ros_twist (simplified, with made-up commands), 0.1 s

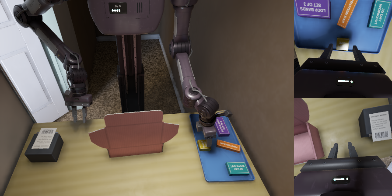R 260 -256 131, 49 -8 -87, -16 -99 0, 33. L 387 329 81, 1 21 -98, 100 -7 0, 64. Base. Camera 866 -11 824, -72 8 -69, 11 99 1

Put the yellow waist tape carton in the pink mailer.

right_twist: {linear: {x: 0.000, y: 0.000, z: 0.000}, angular: {x: 0.00, y: 0.00, z: 0.00}}
right_gripper: {position: 0.033}
left_twist: {linear: {x: 0.000, y: 0.007, z: -0.148}, angular: {x: 0.00, y: 0.00, z: 0.00}}
left_gripper: {position: 0.066}
cmd_vel: {linear: {x: 0.000, y: 0.000}, angular: {z: 0.00}}
